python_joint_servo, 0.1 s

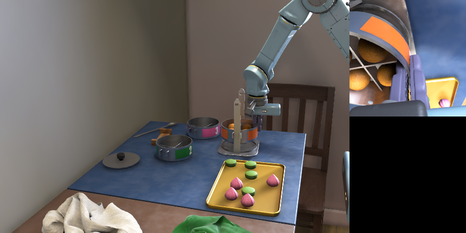R joints 2 29 -14 121 4 36 50, 474 -100 83, 0 0 -100, -100 -8 0, 3. Torso joints 464. Camera 290 1201 566, 34 -89 -32, -94 -34 -4
arm.servo_j([0.037, 0.508, -0.252, 2.110, 0.074, 0.632, 0.866])
arm.gripper.move(0.003)
torso.move(0.464)

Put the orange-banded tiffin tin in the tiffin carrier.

arm.servo_j([0.047, 0.525, -0.241, 2.118, 0.096, 0.597, 0.863])
arm.gripper.move(0.000)
